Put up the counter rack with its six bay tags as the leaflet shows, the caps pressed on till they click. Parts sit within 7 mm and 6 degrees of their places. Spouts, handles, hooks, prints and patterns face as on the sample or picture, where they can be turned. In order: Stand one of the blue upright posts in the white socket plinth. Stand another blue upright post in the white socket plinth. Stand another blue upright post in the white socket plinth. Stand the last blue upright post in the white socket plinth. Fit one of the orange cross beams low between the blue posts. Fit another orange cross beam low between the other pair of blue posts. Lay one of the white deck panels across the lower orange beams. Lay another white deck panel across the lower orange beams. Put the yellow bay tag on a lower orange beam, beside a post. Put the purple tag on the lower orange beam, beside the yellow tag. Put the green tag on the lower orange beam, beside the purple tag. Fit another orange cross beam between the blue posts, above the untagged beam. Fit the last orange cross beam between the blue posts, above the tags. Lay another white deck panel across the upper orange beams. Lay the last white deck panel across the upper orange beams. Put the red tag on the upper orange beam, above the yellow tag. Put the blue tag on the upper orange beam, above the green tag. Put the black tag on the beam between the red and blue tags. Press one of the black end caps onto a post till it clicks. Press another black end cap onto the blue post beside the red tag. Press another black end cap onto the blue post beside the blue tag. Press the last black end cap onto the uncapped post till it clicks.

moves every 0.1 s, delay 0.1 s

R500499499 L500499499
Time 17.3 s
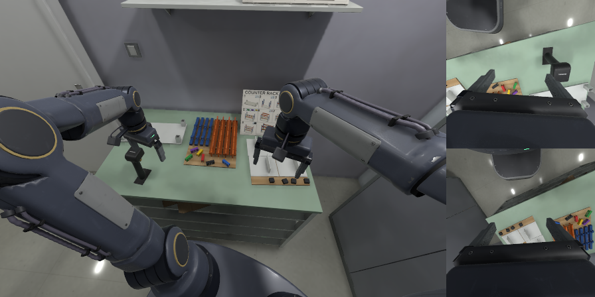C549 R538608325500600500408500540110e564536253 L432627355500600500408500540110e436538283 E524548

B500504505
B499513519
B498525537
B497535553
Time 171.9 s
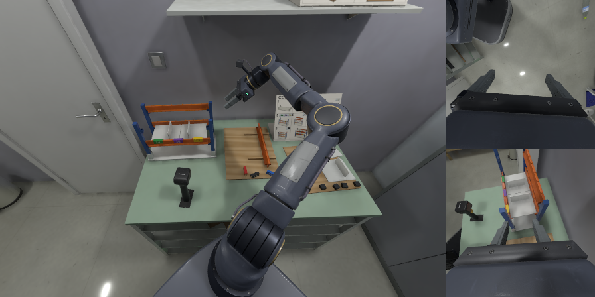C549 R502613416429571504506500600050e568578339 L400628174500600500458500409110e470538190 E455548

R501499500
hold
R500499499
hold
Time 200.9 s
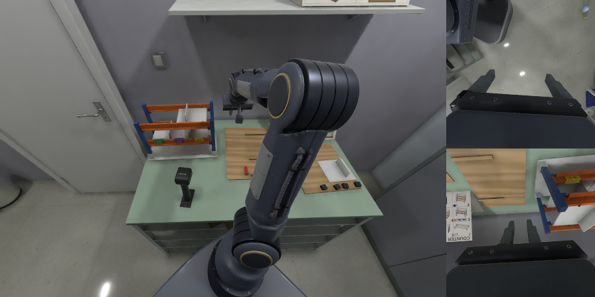C548 R520621403496587550400500492026e533537304 L401627174500600500458500409110e471538191 E455548

R553518488498500500500
R553518488498500500500
R552517488497500499500
R553517487497500499500e482497508
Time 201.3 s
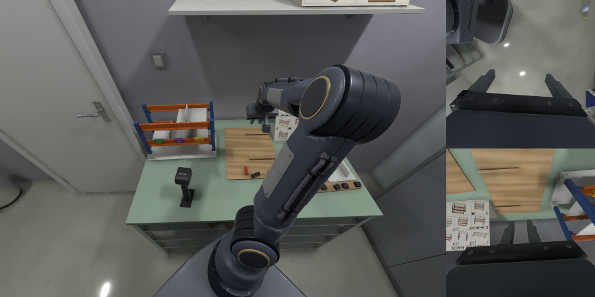C548 R540628399496588547400500492026e540538303 L401627174500600500458500409110e470538191 E455548

R553517488498499499500e474498517
R554518488498499500500
R554518489497499500500
R554518488
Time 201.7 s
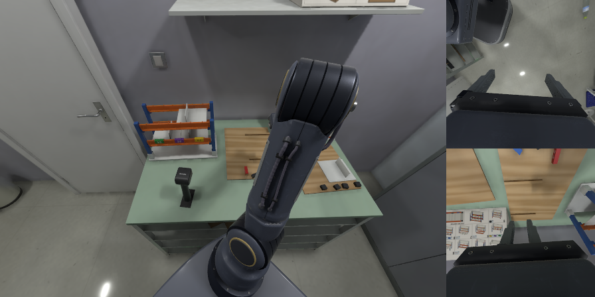C548 R565636393495590543400500491026e531539313 L401628174500600501458500409110e470538191 E455548

R554518487498500499500
R555518487498500499500
R555518487497500499500
R555518487497500500500
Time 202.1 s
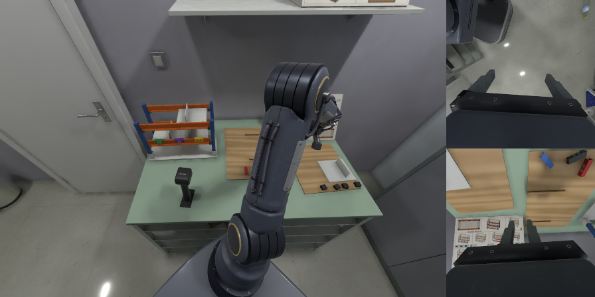C548 R585643389496591540400500490026e534547328 L401628174500600501458500409110e470538190 E455548

R554517487498500500500
R554517487498500499500
R554517486498500499500e529534525
R554518486498500499500
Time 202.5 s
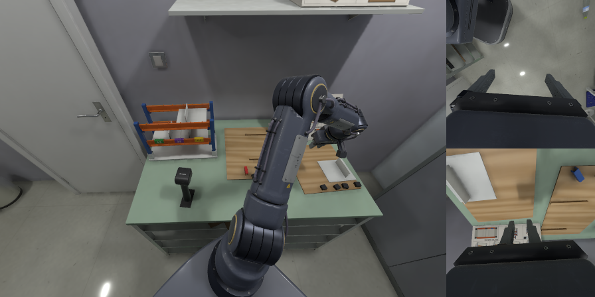C548 R608651384496593537401500490026e545560340 L401628174500600501458500409110e470538190 E455548

R553517487498500499500
R553517487497500500500
R553517487
R553517488498500499500
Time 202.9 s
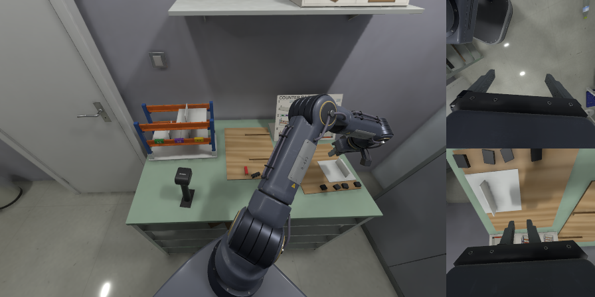C549 R630659379495594533401499489026e561577343 L401628174500600501458500409110e470538190 E455548

R548518489498500499500
R536519492
R522517496499500499500
R509513500
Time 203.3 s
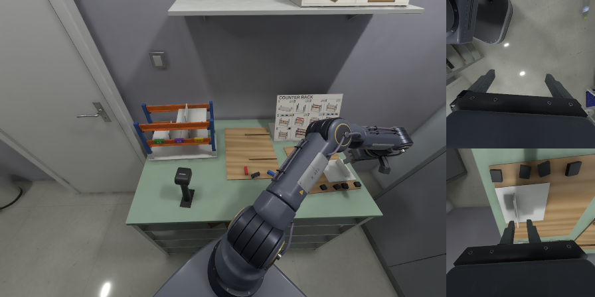C548 R647667375496595531401499489026e575591340 L400628174500600500458500409110e470538190 E455548

R501508502
hold
R499500500
hold
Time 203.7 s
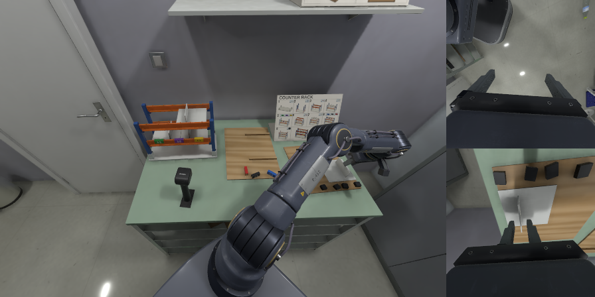C548 R647669376496595531401500489026e575593340 L400628174500600500458500409110e470538190 E455548

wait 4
R498499499
hold
hold
R499499500
hold
hold
R500503501
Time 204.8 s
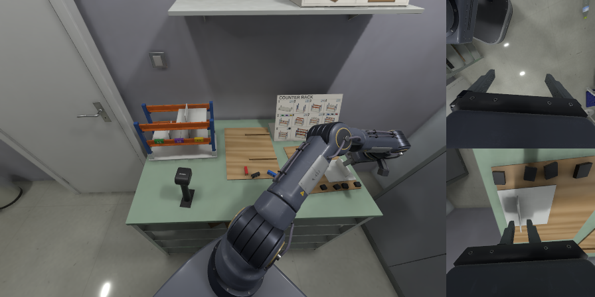C548 R646669376496595531401500489026e575592340 L400628174500600500458500409110e470538190 E455548

R500508503
R500514505
R500517506
R499518506e501514503
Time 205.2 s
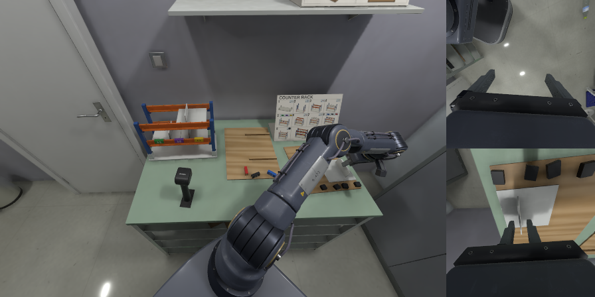C548 R647674377496595531401500489026e576597341 L401628174500600500458500409110e470538190 E455548

R499516505501500500474e501514503
R498512504
R499507502
R499503501
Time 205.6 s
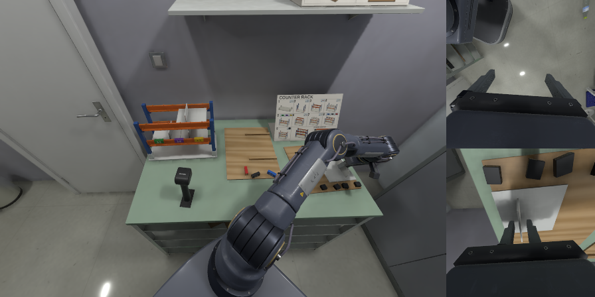C549 R646680379496595531401500489024e577600342 L400627174500600500458500409110e470538190 E455548

hold
hold
R500494500
R499488500
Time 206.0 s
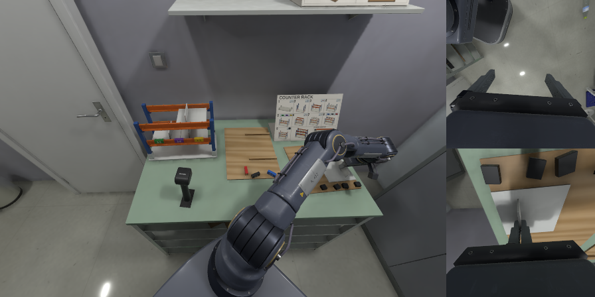C548 R646680380496595531401500489003e577601342 L400627174500600500458500409110e470538190 E455548

R499477499
R496470500
R489467503
R479468506
